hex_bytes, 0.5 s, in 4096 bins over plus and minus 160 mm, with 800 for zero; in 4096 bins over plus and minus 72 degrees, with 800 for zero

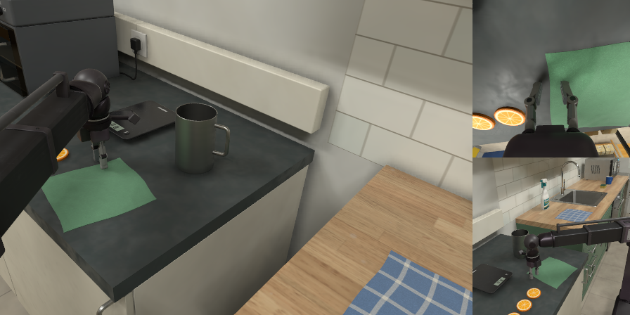R -288 526 775, 1 100 -1, 62 -1 -79, 29. Camera 1398, 5 53 85, 100 -9 0

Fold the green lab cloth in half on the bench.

80082E7FB8057FF800D45
